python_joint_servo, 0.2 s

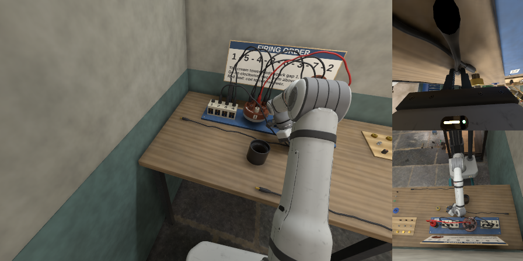R joints 4 45 85 -36 81 -39, 576 -169 16, -44 -55 -71, 78 -62 0, 13. Torso joints 362. Base. Camera 4 167 599, 72 15 -68, 21 -98 0
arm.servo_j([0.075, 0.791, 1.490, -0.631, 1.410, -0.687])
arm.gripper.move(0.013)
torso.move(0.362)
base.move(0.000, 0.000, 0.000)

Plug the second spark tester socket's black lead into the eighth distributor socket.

arm.servo_j([0.097, 0.720, 1.514, -0.561, 1.358, -0.653])
arm.gripper.move(0.000)
